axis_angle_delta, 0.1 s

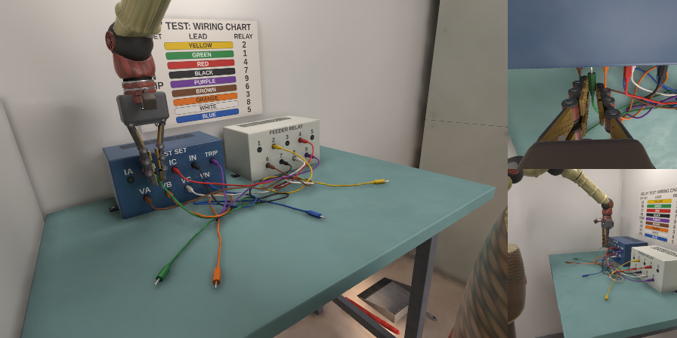R 756 159 109, -1 0 -100, -9 -100 0, 11. Base. Camera 138 338 309, 76 -56 -32, -61 -79 -7

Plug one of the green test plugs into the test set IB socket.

position: 0.6 -0.2 0.1; gripper: 0.0
base: 0.0 0.0 0.0
